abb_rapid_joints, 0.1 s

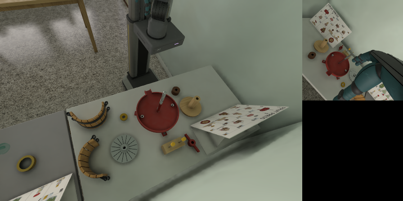R joints 44 -20 -22 99 26 83 -65, 234 -231 498, 0 0 -100, 100 0 0, 81, tips 13 -10 103, 20 89 104, 5 90 105. Torso joints 575. Base. Camera 783 -549 832, -36 32 -88, 50 86 11
MoveAbsJ [43.6,-20.0,-21.9,99.4,26.1,83.2,-64.8], vmax, fine, tool0;
g_MoveTo 80.6;
Set_thumb [12.6,-10.3,103.3];
Set_index [19.9,88.9,104.3];
Set_middle [5.3,89.6,105.3];
Set_torso [575.1];
Set_base [0.0,0.0,0.0];

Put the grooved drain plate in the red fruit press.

MoveAbsJ [43.6,-19.8,-21.9,99.2,26.1,83.2,-64.8], vmax, fine, tool0;
Set_index [19.4,89.0,104.3];
Set_middle [4.9,89.6,105.3];
Set_base [3.0,-3.3,-0.1];
